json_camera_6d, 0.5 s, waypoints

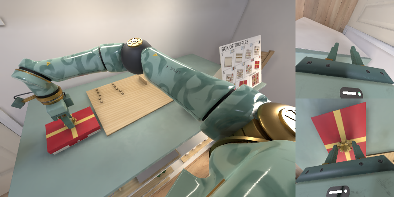R -314 90 460, -1 75 67, -60 -54 59, 45. L -526 223 289, -31 48 82, -66 -73 18, 38. Base. Head -46 42. Camera 1239, 0 -75 -67
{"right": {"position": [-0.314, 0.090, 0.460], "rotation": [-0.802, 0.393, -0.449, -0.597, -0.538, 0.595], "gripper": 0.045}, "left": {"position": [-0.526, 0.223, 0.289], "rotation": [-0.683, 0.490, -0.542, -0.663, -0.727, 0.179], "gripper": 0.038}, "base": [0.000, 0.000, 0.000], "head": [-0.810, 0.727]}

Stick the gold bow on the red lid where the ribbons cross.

{"right": {"position": [-0.314, 0.101, 0.470], "rotation": [-0.802, 0.393, -0.449, -0.597, -0.539, 0.595], "gripper": 0.035}, "left": {"position": [-0.526, 0.223, 0.289], "rotation": [-0.683, 0.489, -0.542, -0.663, -0.727, 0.178], "gripper": 0.038}, "base": [0.000, 0.000, 0.000], "head": [-0.808, 0.727]}
